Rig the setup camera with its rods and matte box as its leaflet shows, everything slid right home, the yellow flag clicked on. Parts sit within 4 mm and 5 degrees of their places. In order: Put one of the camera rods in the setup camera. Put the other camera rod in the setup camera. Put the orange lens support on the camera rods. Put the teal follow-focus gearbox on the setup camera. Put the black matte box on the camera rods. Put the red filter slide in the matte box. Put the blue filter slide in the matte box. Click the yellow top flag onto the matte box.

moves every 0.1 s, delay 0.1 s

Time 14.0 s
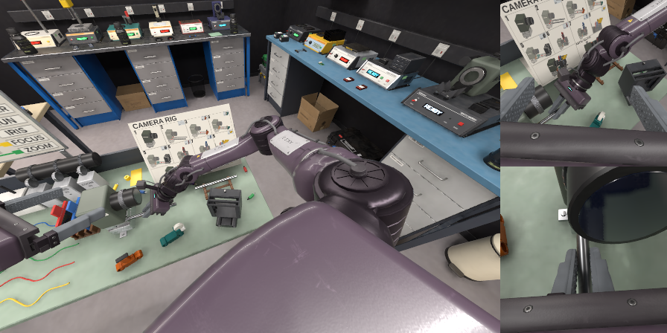C551 R398656316429564472464500593014e515577342 L413579291529553580593503464110e393570167

R497499498
R497499497
R496499497
R496499498
R496499498
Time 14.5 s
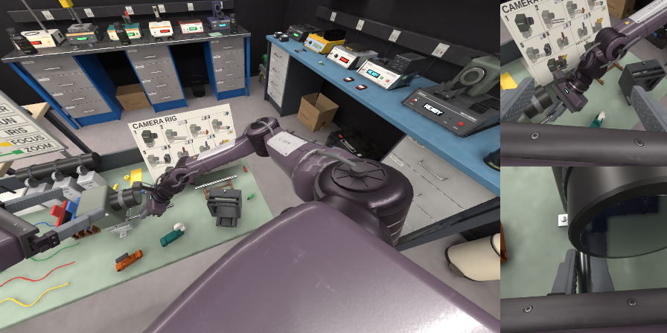C551 R395656315429564472464500593014e513578341 L413579291529553580593503464110e393570167

R496499498
R496499498
R497499498
R497498498
R496499497
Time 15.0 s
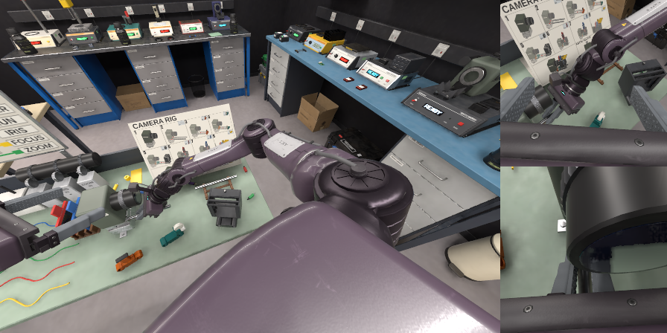C551 R392657315429564472464500593014e510578340 L413579291529553580593503464110e393570167

R495499497
R500499499500500500500
hold
hold
hold
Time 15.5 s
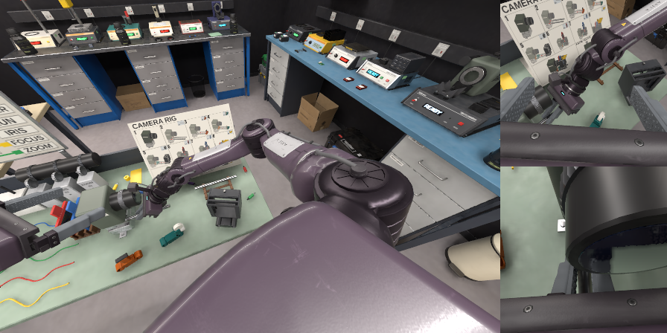C551 R392657315429565472464500593014e510578340 L413579291529553580593503464110e392570167

hold
hold
R501499499
hold
hold
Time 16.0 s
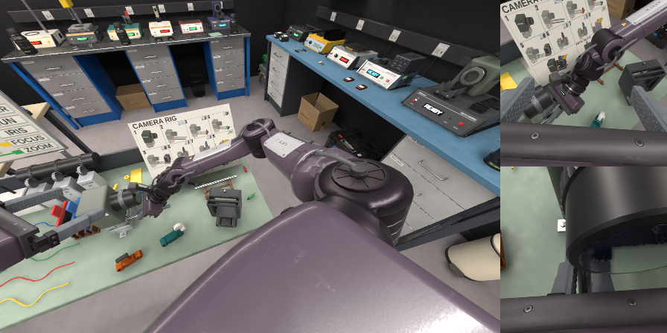C551 R392656315429565472464500593014e510578340 L413579291529553580593503464110e393570167

hold
hold
R501499500
hold
hold
hold
R501499500500500500516
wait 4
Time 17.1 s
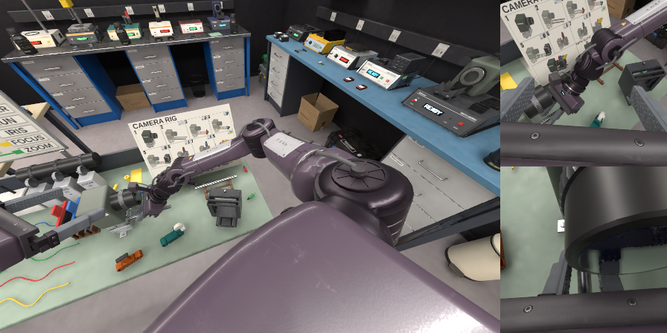C551 R392656315429565472464500593030e510578340 L413579291529553580593503464110e393570167

hold
R504497500
R510492502
R514487505500500501500
R516485506
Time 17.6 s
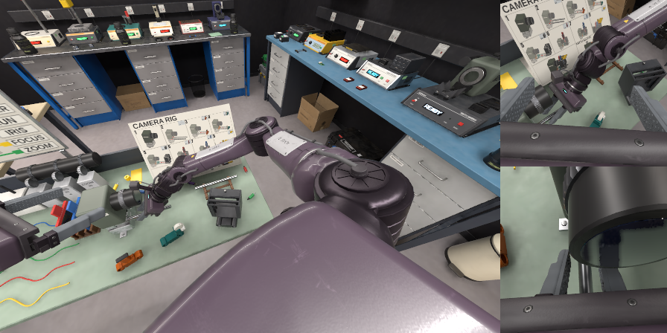C551 R395654315429565472464500593030e512577341 L413579291529553580593503464110e393570167

R518486508
R520489513
R523492520
R529493527
R535494532500500501500
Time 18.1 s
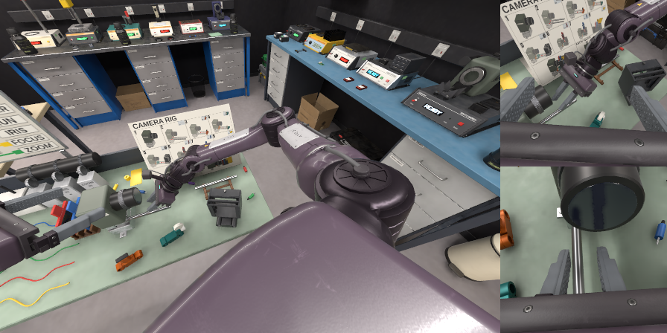C551 R405649323428564472464500593030e523573346 L413579291529553580593503464110e393570167

R538494535
R539495536
R540495536499500501500
R542497533
R545500527500499501500
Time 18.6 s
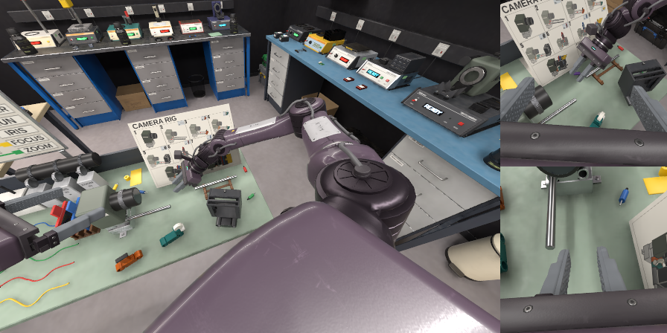C551 R426646343427563472464500593030e542568348 L413579291529553580593503464110e392570167

R548502522500499501500
R550504520
R550505519500500501500
R549506518
R547507517
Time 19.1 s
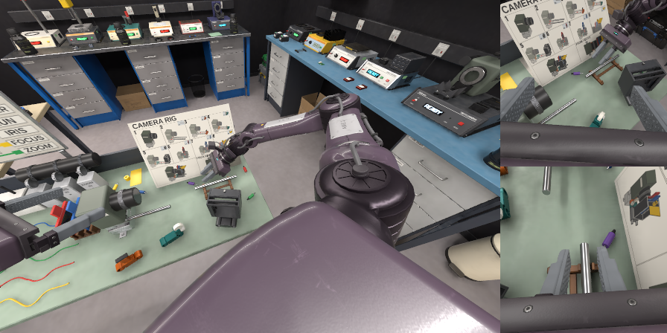C551 R452648355426562472464499593030e561563345 L413579291529553580593503464110e392570167

R540506515499500500500
R531506511
R519506506500500500500
R509506502
hold
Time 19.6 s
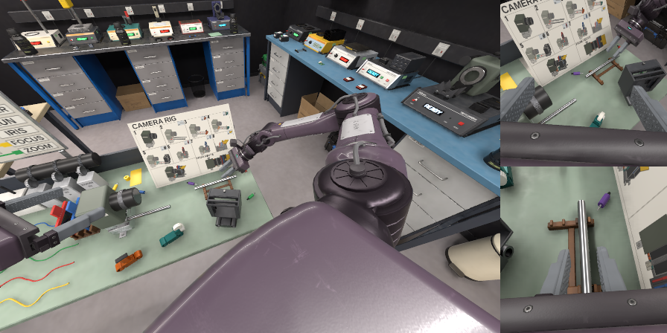C551 R469652362426561472464500593030e570561342 L412579291529553580593503464110e392570167

R501500499
hold
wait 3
R499499498
hold
hold
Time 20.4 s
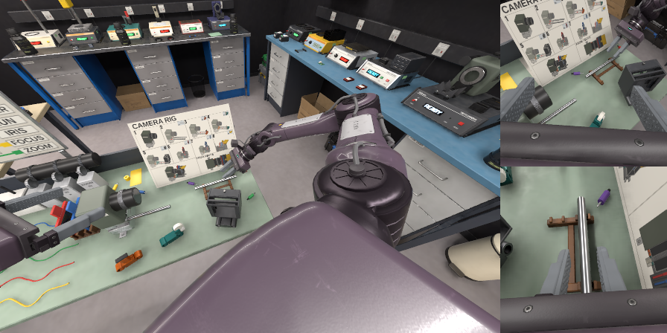C551 R469652362426561472464500593030e570561342 L413579291529553580593503464110e392570167

R500499498
hold
hold
R496504497
R490509495
R485513493
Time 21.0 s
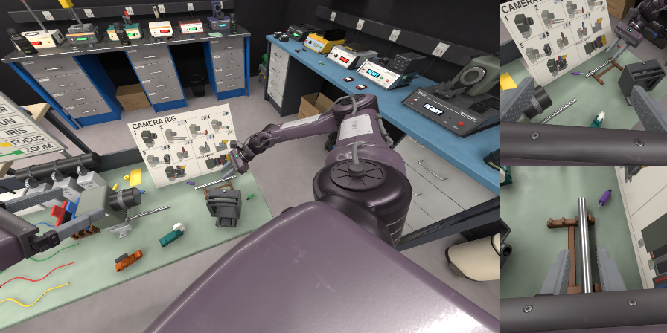C551 R468654361426561471464500593030e569562342 L412579291529553580593503464110e392570167

R482515493e480509507
R482515492
R483513493
R486512492
R487510494
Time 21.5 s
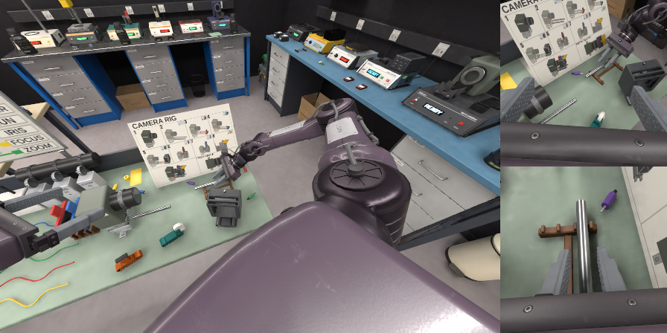C551 R459662358426561471464500593030e561566344 L413578291529553580593503464110e392570167

R492507495
R497502498
hold
hold
R500498499500500500470
hold
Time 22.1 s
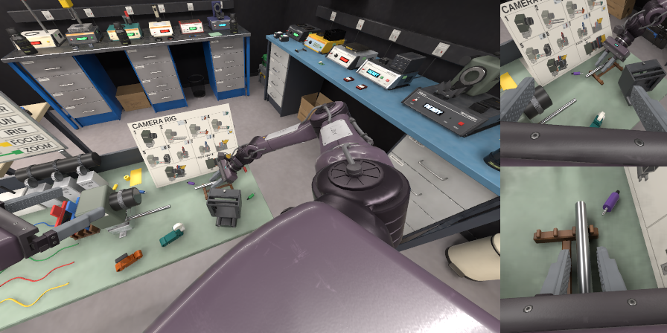C551 R456664356426561471464500593030e557569345 L413578291529553580593503464110e392570167

hold
hold
hold
hold
hold
R501493499
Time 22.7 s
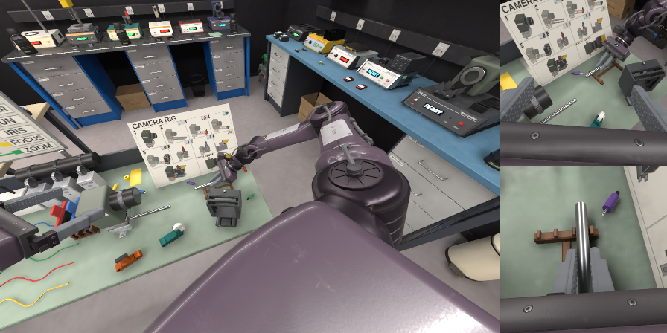C551 R455664356426561471464500593014e557569345 L413578291529553580593503464110e392570167

R501485499
R499481499
R496483497
R487486493
R479490490
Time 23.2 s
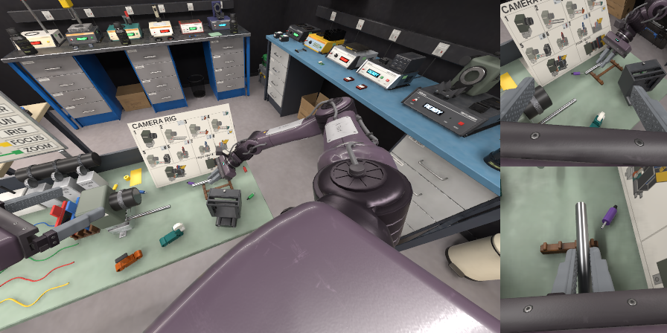C551 R454657356426561472464500593014e559566345 L413578291529553580593503464110e392570167

R468491486
R459492482
R454493479
R452493479
R452496479
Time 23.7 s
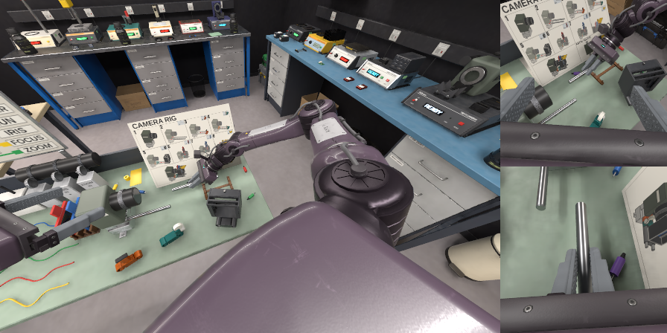C551 R433653347427561471463500593014e549568347 L413579291529553580593503464110e392570167

R452500479
R454504480
R457506482
R464505484
R472504487
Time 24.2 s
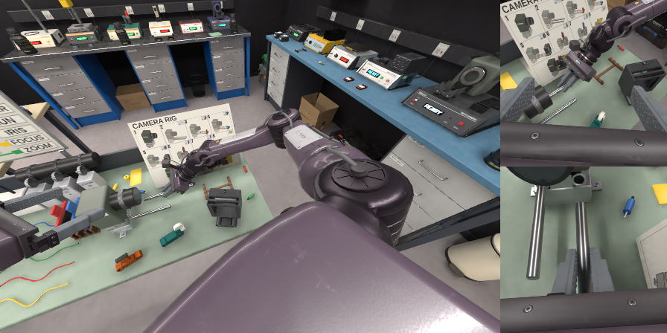C551 R408655337427561471463500593014e528575346 L413579291529553580593503464110e393570167

R479502491
R485501494
R492500496
R498499498
hold
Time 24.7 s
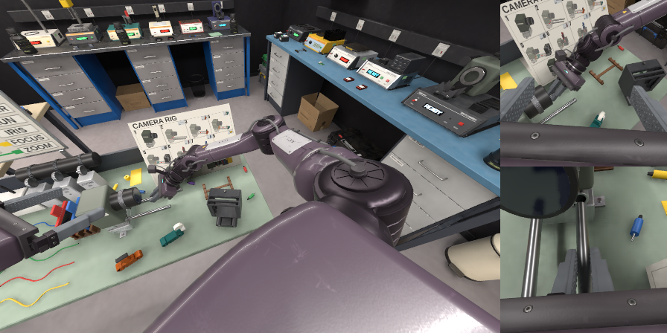C551 R399657333426561471464500593014e517577342 L413578291529553580593503464110e393570167

hold
hold
hold
R502499500
hold
R502499500
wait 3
R500499499
R498499498
R496499497
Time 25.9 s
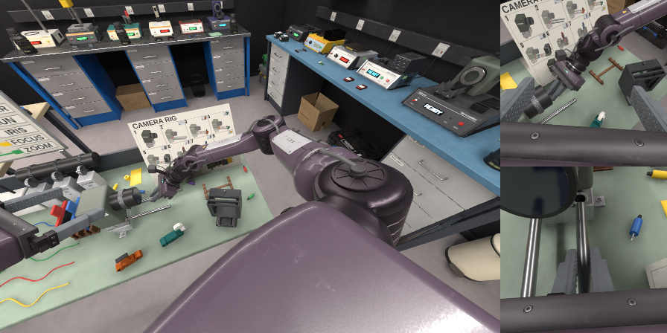C551 R398657333426561471464500593014e517577342 L413578291529553580593503464110e393570167

R496499497
R496499497
R496499498
R496499498
R496499497
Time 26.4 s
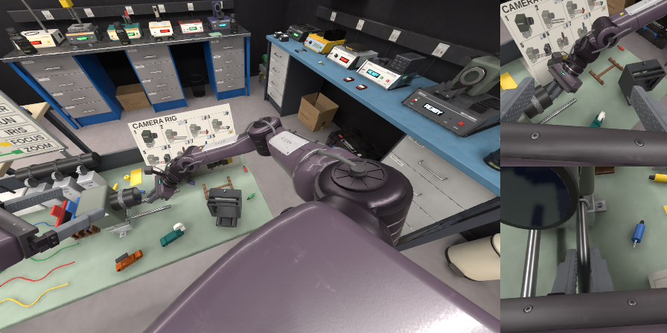C551 R396657332426561471464500593014e515578341 L413578291529553580593503464110e393570167

R495499497
R495499498
R496499498
R497499497
R496499497
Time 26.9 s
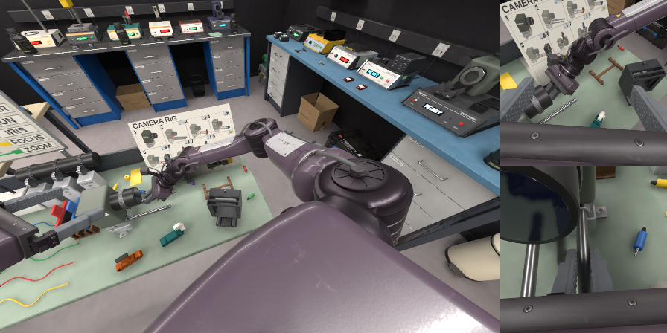C551 R393657331426561471464500593014e512578340 L413578291529553580593503464110e393570167

R496499498
R496499498
R496499498
R496499497
R497499498
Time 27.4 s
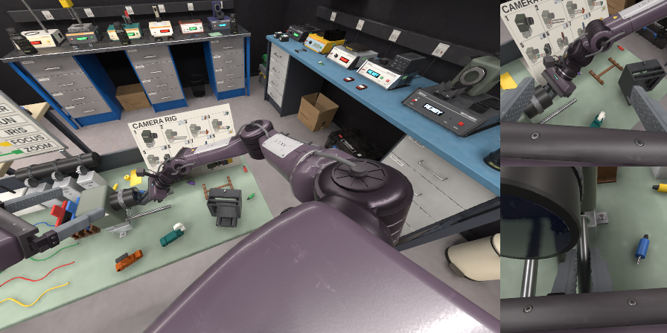C551 R390657330426561471464500593014e509579339 L413578291529553580593503464110e393570167

R497499498
R496499498
R496499497
R496499498
R497499498
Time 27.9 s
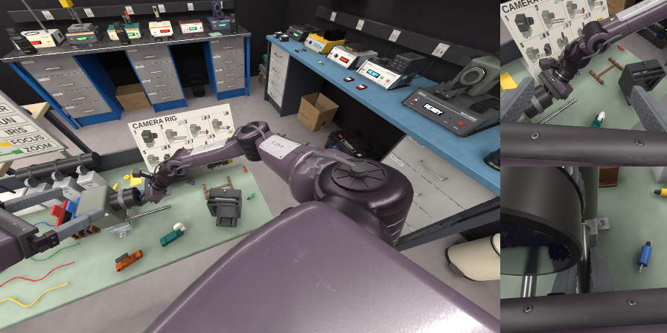C551 R387657328426561471464500593014e506579337 L413578291529553580593503464110e393570167

R497499498
R497499498
R496499498
R495499497
R500499499
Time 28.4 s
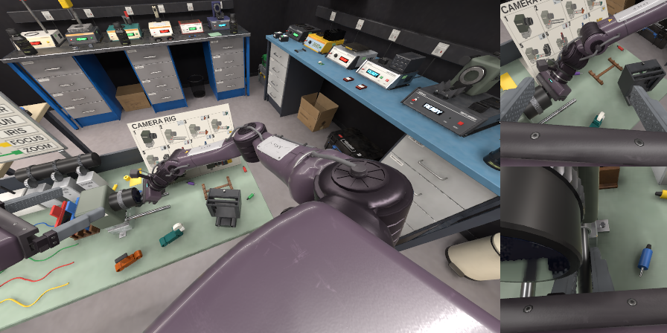C551 R385657328427562471463500593014e504579336 L413578291529553580593504464110e392570167

hold
hold
R500499499
hold
hold
R501499499
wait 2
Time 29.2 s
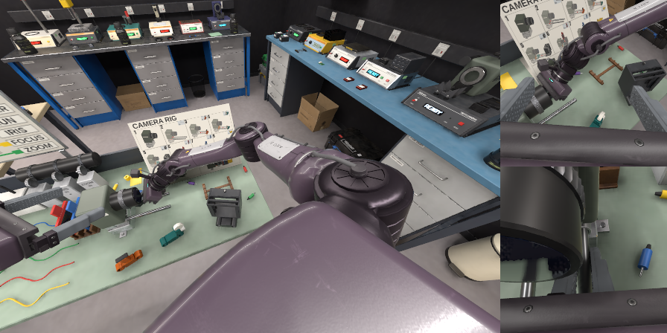C551 R386657328426562471464500593014e505579337 L413578291529553580593503464110e392570167

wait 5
R502499500500500500516
hold
hold
hold
hold
R507494501
